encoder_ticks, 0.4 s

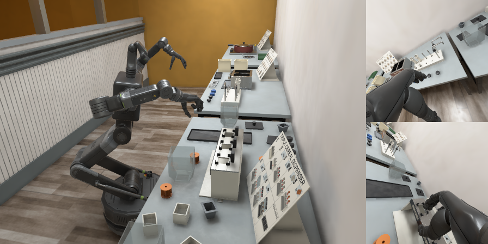R joints 69 115 -43 114 125 -47 -24, 404 -441 303, 31 7 -95, 86 41 31, 44, tips 15 16 124, 24 74 126, 6 77 125, -10 40 66, -21 39 60. L joints 33 95 19 112 96 -93 24, 389 429 345, 0 0 -100, -100 0 0, 96, tips 15 12 123, 21 -106 124, 4 -106 125, -13 -107 122, -28 -104 102. Torso joints 169. Base. Camera 240 -1766 831, 7 91 -40, 99 -10 -4
2833,3353,1559,3350,3476,1508,1770,44,15,16,124,24,74,126,6,77,125,-10,40,66,-21,39,60,2423,3127,2268,3326,3143,995,2320,96,15,12,123,21,-106,124,4,-106,125,-13,-107,122,-28,-104,102,169,0,0,2048

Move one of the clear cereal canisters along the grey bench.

2889,3299,1495,3225,3575,1304,1495,27,15,25,124,24,67,126,6,67,125,-10,40,66,-21,39,59,2423,3127,2268,3326,3143,995,2320,96,15,12,123,21,-106,124,4,-106,125,-13,-107,122,-28,-104,102,169,0,0,2048
